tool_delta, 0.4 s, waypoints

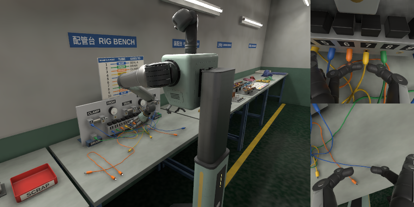R 140 498 1334, -9 98 18, 89 0 45, 36, tips 0 -28 129, 23 102 130, 0 26 131, -23 103 129. L -153 587 1331, -48 76 45, 70 2 71, 7, tips 0 19 129, 23 -102 129, 0 -6 132, -23 -100 131. Base. Camera 637, -1 29 96, 100 2 0

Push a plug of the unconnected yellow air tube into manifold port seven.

R500500500500500500501t500500500i500502498m500500500 L500501501500500500493t500486494i500504503m500519487r500502501 B500500500
